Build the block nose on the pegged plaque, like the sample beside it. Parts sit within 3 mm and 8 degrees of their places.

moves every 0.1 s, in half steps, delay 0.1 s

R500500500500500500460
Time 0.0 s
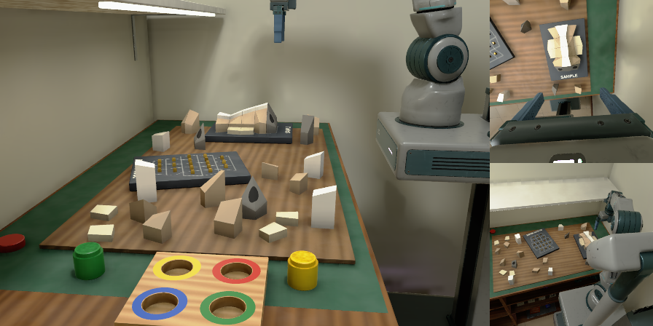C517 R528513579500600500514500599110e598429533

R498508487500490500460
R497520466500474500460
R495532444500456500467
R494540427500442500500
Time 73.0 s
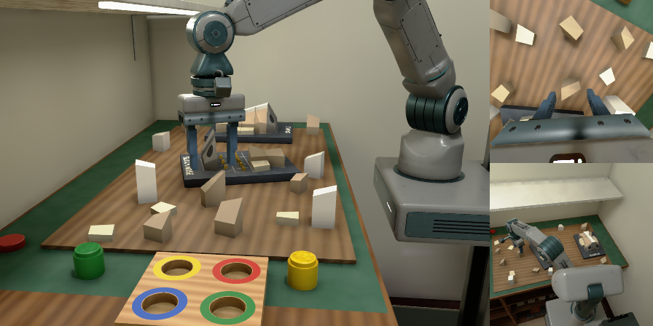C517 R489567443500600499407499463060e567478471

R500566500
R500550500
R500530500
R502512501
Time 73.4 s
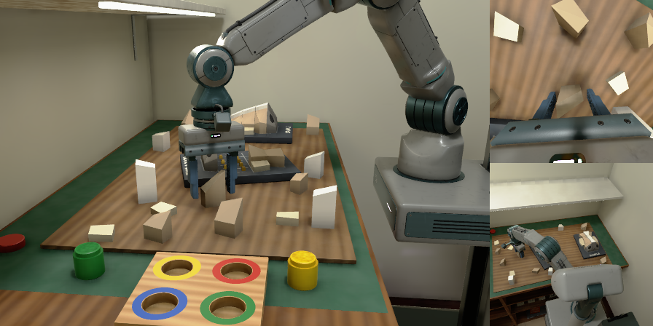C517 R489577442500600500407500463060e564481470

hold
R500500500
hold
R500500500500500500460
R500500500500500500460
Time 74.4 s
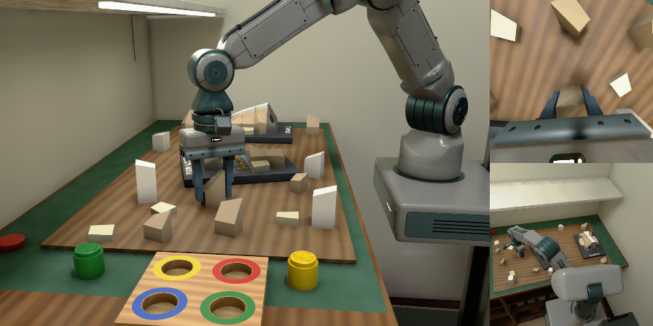C517 R489577442500600500407500463045e564481470

R501458526500522500500
R501444551500546500500e526474515
R500432576502568501500
R501428591502582501500
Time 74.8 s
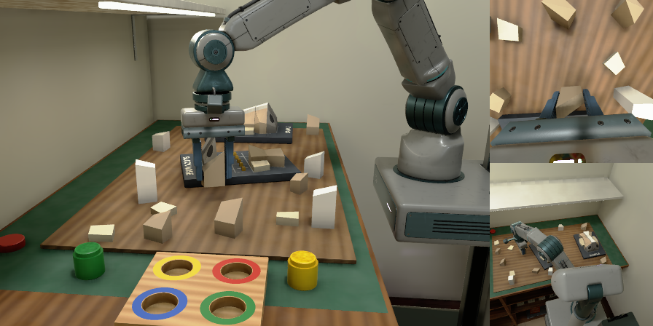C517 R489566452499600500400499492045e569476473

R500428604502590501500
R501432611500594500500
R500444613500596500500e518478524
R500458613500594500500
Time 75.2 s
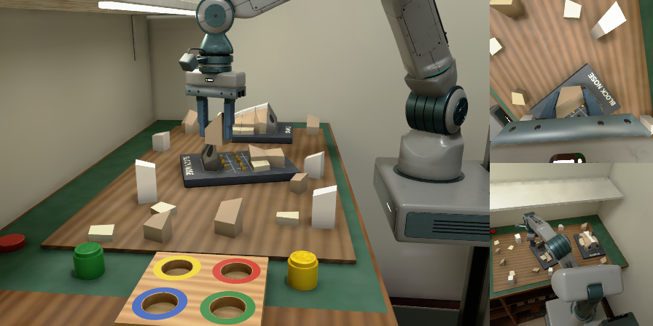C517 R489552475499600500418499557045e574470480

R499476606500592500500
R499490598498588499500
R498504584498576499500
R496510567499558497500
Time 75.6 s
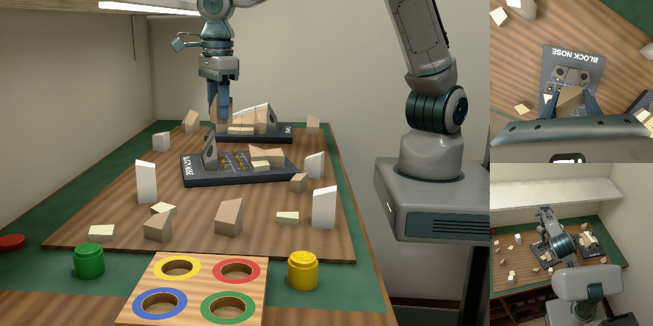C517 R489550495499600499467500594045e573468484

R497508537501534498500
hold
R500500500
hold
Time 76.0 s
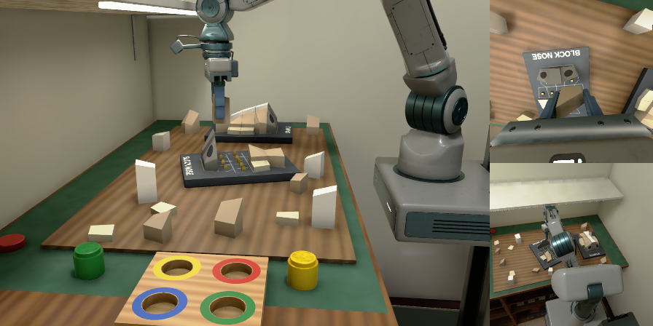C517 R488551500500600500481500598045e572469484

R499504502
R500522500e494506490
R500542500e487512486
R498558499
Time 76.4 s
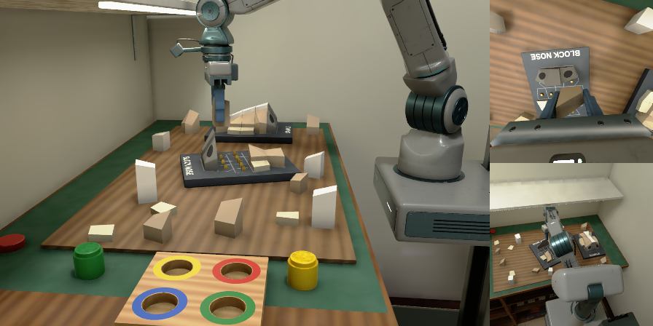C517 R488555500500600500481500598045e570471482

R497562498
R498564499
R498560499
R500544500
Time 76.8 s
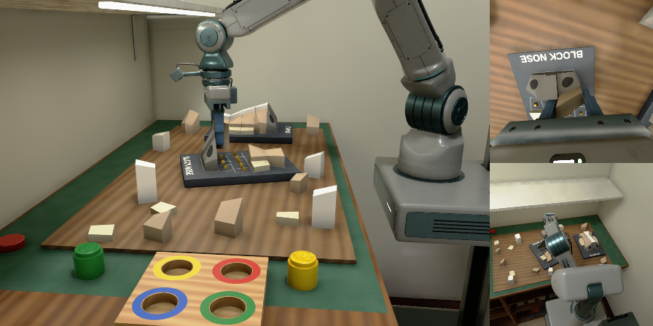C517 R488569500500600500481500598045e566474481

R499524502
R501514503
R500512500
R500508500
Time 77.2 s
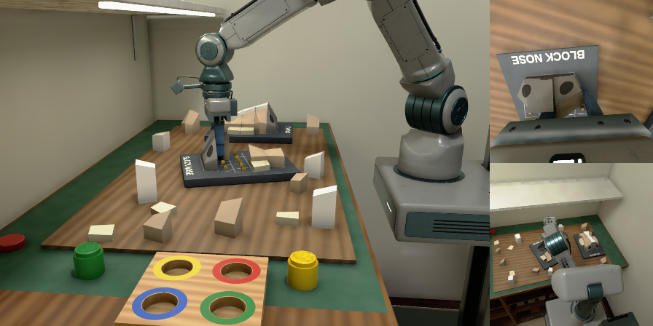C517 R488573500500600500481500598045e564475480

hold
R500504500500500500500
hold
R500504500500500500510
R500504500500500500508
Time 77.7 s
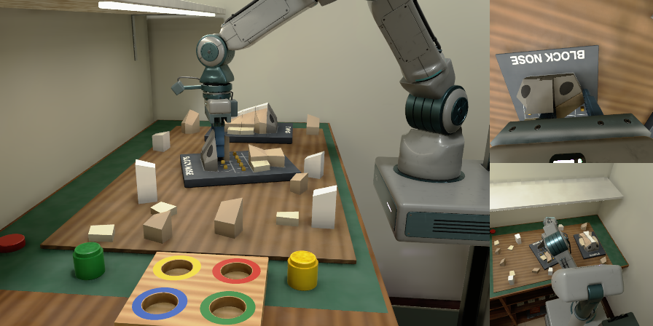C517 R488573500500600500481500598055e564475480

hold
hold
hold
hold
R500478500
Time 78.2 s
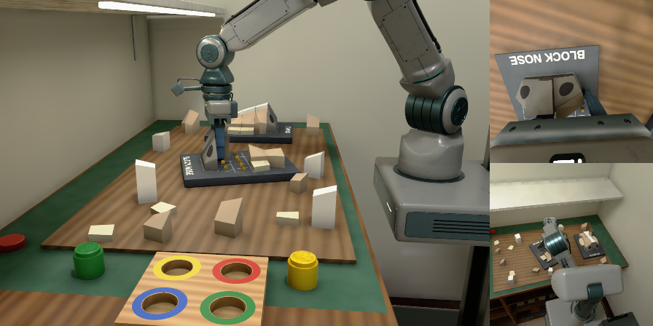C517 R488573500500600500481500598053e564475480

R500454500
R499436502e521484503
R502426497
R510412471501500503500
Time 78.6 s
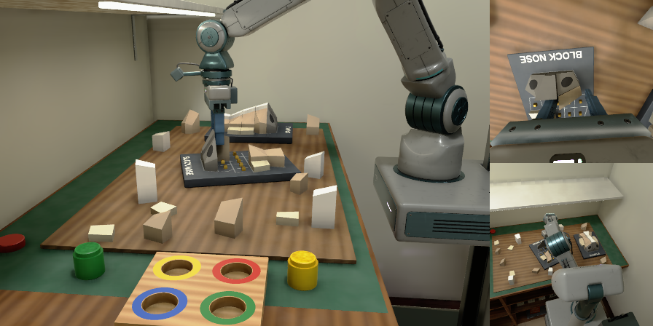C517 R488561500499600500481500598053e568472481

R516408444501502505500
R495446412504510509500
R468500391506518510500e501526443
R450544383504530509500e475550423
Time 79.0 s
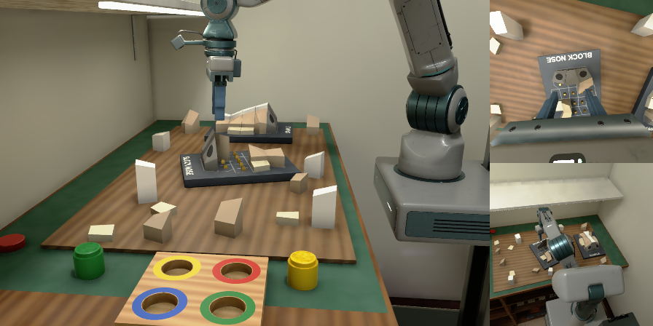C517 R486550483494600503488497599053e575470476

R450564386502540508500e465564420
R453572392499550506500e459574423
R454574391495558501500
R448564389492564498500
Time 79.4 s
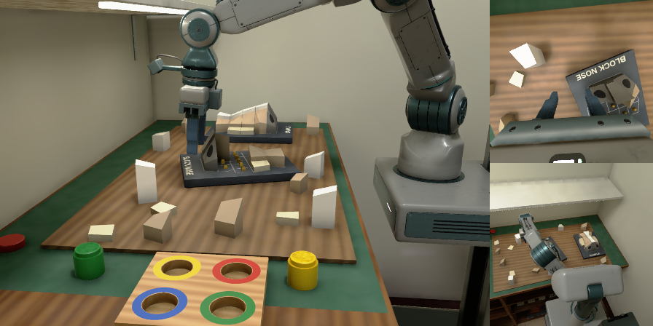C517 R476564459492599505523497597053e567486460

R444554389490564494500
R442542393489558491500
R448532406489548491500
R468518443491530495500
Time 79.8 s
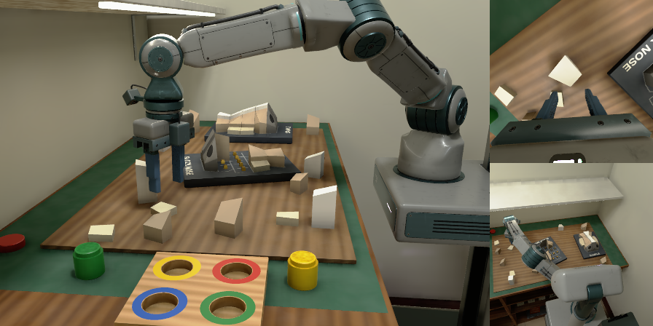C517 R465573437499600501560500580053e551508455

R489506480
hold
hold
hold
